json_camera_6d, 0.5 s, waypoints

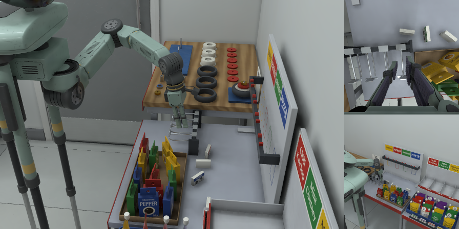R 41 28 1456, 19 86 48, -20 51 -84, 20. Base. Camera 918, 0 -85 -52
{"arm": {"position": [0.041, 0.028, 1.456], "rotation": [0.962, -0.057, -0.268, -0.203, 0.512, -0.835], "gripper": 0.020}, "base": [0.000, 0.000, 0.000]}

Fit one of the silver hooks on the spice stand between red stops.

{"arm": {"position": [0.043, 0.103, 1.501], "rotation": [0.972, -0.110, -0.209, -0.123, 0.520, -0.845], "gripper": 0.020}, "base": [0.000, 0.000, 0.000]}
